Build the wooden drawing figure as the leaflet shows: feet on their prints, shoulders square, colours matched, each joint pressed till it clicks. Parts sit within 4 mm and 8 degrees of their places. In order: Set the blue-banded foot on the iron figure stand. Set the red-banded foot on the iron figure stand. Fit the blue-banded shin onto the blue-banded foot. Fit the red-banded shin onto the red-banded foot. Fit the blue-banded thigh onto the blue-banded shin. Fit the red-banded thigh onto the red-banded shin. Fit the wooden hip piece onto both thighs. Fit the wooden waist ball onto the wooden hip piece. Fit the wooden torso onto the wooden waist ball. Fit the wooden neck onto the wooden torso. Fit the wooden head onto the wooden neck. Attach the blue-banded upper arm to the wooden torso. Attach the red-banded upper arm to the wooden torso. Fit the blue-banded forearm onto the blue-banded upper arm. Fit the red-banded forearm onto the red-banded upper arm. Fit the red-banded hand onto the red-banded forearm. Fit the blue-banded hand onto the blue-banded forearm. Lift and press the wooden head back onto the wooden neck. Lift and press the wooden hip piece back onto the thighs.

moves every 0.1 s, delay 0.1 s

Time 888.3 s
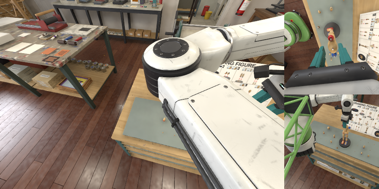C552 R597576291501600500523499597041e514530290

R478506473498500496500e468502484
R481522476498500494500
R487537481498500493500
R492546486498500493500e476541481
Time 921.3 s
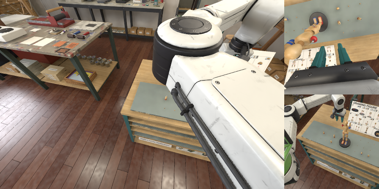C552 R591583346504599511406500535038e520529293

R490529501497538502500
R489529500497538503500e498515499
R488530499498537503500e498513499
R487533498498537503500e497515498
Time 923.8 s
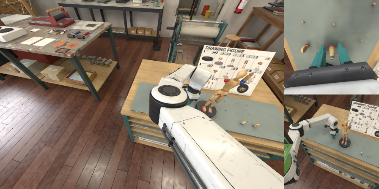C552 R577644344500600500498500600038e522562288

R500501500
hold
R500500500500501500500
hold
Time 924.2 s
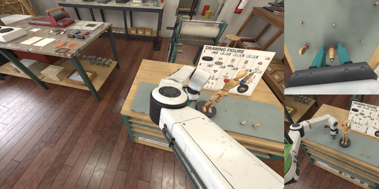C552 R577645344500600500498500600038e522562288

hold
R500499499500500500462
hold
hold
hold
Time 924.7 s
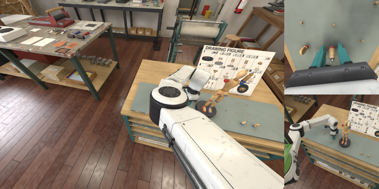C552 R577645344500600500499500600038e522562288

hold
hold
hold
hold
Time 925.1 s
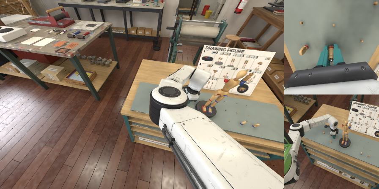C552 R577645344500600500499500600016e522562288

R501499500e500497501
R501492500e498493502
R501483499e495489502
R501470498e492483502
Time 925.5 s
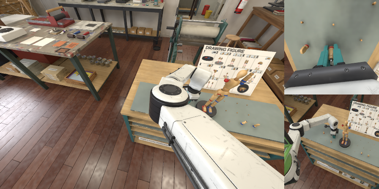C552 R578641344500600500499500600015e521559289

R502460498500501500500e492479503
R505452497500503500500e493475504
R508449494499505500500e495474504
R510448493499506500500e497472504
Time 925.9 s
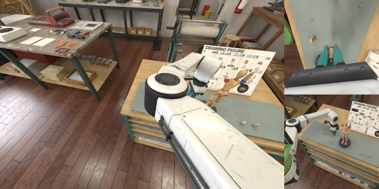C552 R579622343500600500503500600015e517549290

R510448494500507500500e500471505
R510448494500508500500e499471503
R510447493500508500500
R512448492499507500500
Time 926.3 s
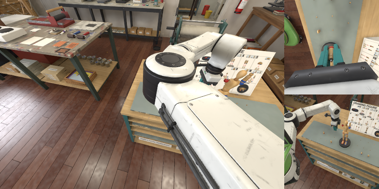C552 R584600340500600501513499599015e517537292

R514450491499507500500
R519452491500506500500e511472504
R525456490500505500500
R527465491
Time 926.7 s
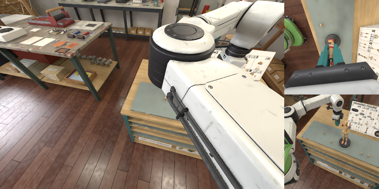C552 R592579336500600500522500597015e521525293

R525475493500502500500
R518487495
R511497497
hold
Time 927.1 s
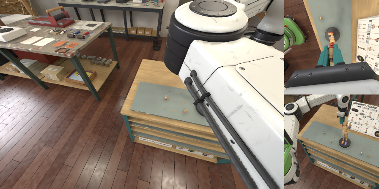C552 R600573334500600500524500597015e527522295

R501501500
hold
hold
R501505499499500500500
R502510499
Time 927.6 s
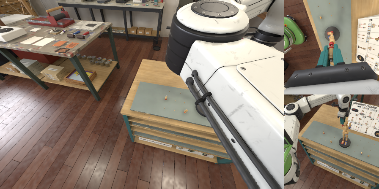C552 R600574334500600500524500597015e528523295

R502511499
R500508500
R500506500
R500506500e500499500
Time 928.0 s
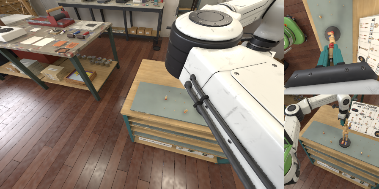C552 R601578334500600499524501597015e528526295

R500506499
R500505500
hold
hold
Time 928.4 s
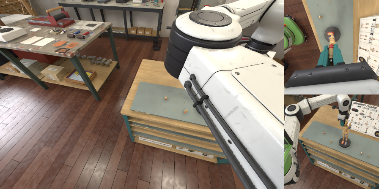C552 R601579334500600499524501597015e528525295

hold
R500500499
R500498499
hold
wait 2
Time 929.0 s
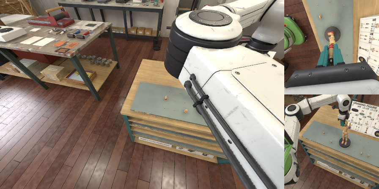C552 R600579334500600499524501597015e528525295

R500498500
hold
R500498500
hold
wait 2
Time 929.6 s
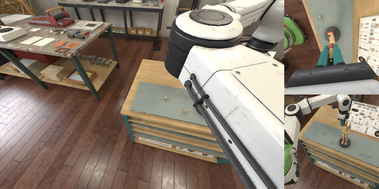C552 R600578334500600499524501597015e528525295

R500498500
R500497500
hold
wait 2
R500497499
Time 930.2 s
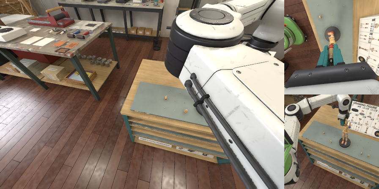C552 R600578334500600499524501597015e528525295

R500494499
R500492500
R500492500
R501492500
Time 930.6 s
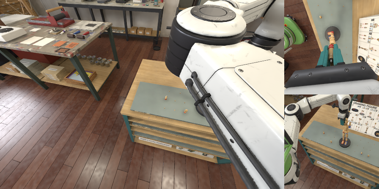C552 R600575334500600499524501597015e528523295

R501493499
R500495499
hold
hold
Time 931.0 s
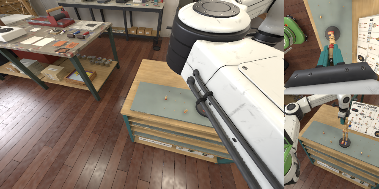C552 R600573334500600499524501597015e528522295

hold
R501505500
R501509500499500500500
R500510499
R500507499
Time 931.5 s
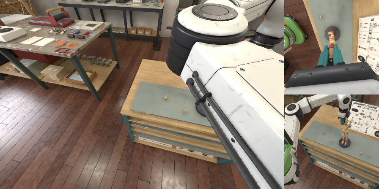C552 R601576334500600498524502597015e528524295

R500506500
R500505500
hold
hold
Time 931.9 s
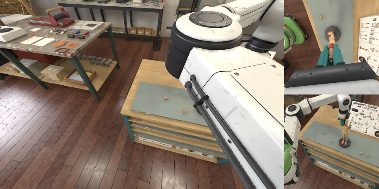C552 R601578334500600498524501597015e528526296

hold
R500501500
R500502500
R500503500
R500504500
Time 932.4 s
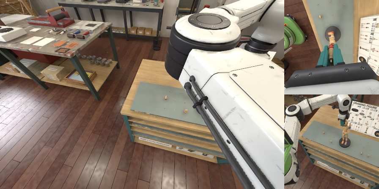C552 R601579334500600499524501597015e528526296

hold
hold
R500501499
R500498500
hold
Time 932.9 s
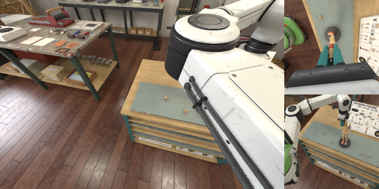C552 R600579334500600499524501597015e528526296

hold
hold
R500500500500500500527
hold
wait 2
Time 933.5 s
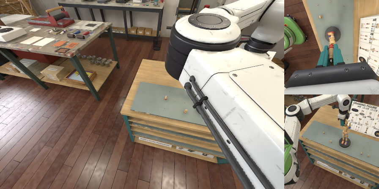C552 R600579334500600498524502597020e528526296

hold
R500499499
hold
hold
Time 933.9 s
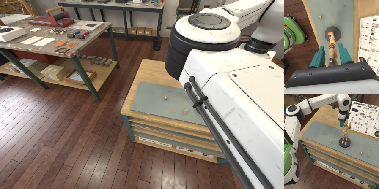C552 R600579334500600498524502597042e528526296

R501498500
R502496500
R505493499e503492500
R508490497
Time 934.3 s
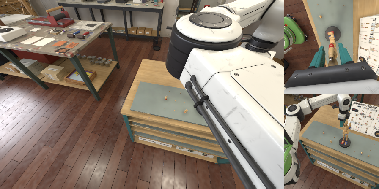C552 R601577334500600498524502597042e529525296

R512489496
R514490496
R512493497
R509496498
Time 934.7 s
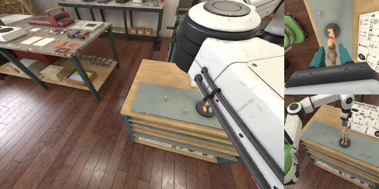C552 R607573332500600498524502597042e533522297

R505498499
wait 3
R500500499500500500460
R500500499500500500460
R500500500500500500460
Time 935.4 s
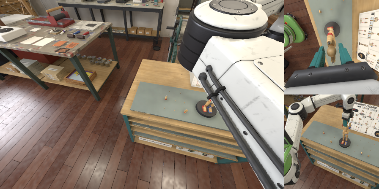C552 R608573332500600498524502597042e534522297

hold
hold
R500499499500500500466
hold
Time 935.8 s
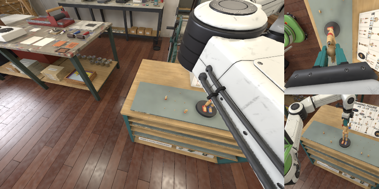C552 R608573332500600498524502597025e534522297

hold
R500500500
R500501500
R500502500
R500503500
R500504500
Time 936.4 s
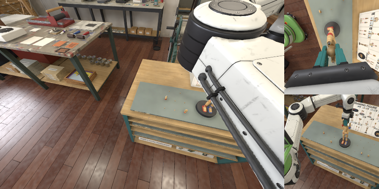C552 R608573332500600498524502597025e534523297

hold
hold
R500501500
R500499500
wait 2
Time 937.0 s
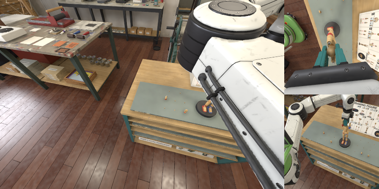C552 R608573332500600498524502597025e534523297

R500499499501500500515
R500499499501500500511
R500499500500500500500
R500499500
